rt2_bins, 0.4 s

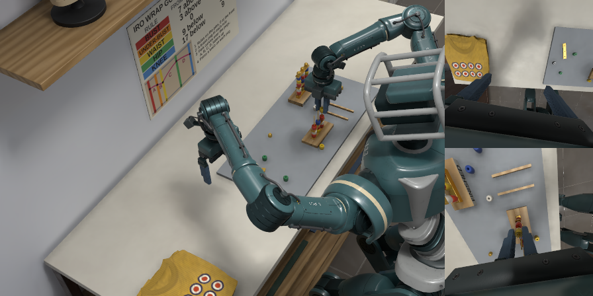R 421 -151 917, 1 0 -100, -99 -15 -1, 16. L 390 342 1087, 0 0 -100, 0 -100 0, 110. Base. Camera -439 1055 2289, 52 -46 -72, -73 -68 -10

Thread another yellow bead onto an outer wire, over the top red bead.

0 128 128 118 128 128 128 254 128 128 128 128 128 128 0 128 128 128
